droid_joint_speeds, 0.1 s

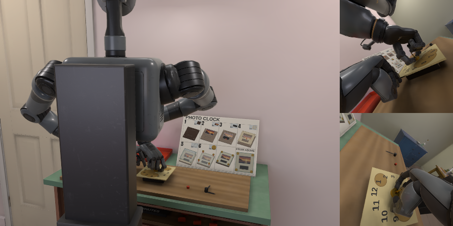R joints 68 28 -94 98 90 -97 -143, 391 -64 874, 0 0 -100, -65 -76 0, 10, tips 17 28 108, 25 63 109, 6 45 63, -14 43 56. L joints 41 52 -92 93 31 26 16, 467 7 872, 16 -59 -79, -20 76 -62, 0, tips 23 -44 81, 23 -47 124, 6 -44 75, -13 -40 67. Torso joints 775. Base. Camera -789 -277 1406, 97 12 -21, 13 -99 1

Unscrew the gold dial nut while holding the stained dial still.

[0.00, 0.00, 0.00, 0.00, 0.00, 0.00, 0.00, 0.93, 0.000, -0.030, 0.010, 0.010, 0.040, 0.020, 0.000, 0.000, 0.000, 0.000, 0.000, 0.000, 0.00, 0.00, 0.00, 0.00, 0.00, 0.00, 0.00, 1.00, 0.000, 0.000, 0.000, 0.000, 0.000, 0.000, 0.000, 0.000, 0.000, 0.000, 0.000, 0.000, 0.000, 0.000, 0.000, 0.00]
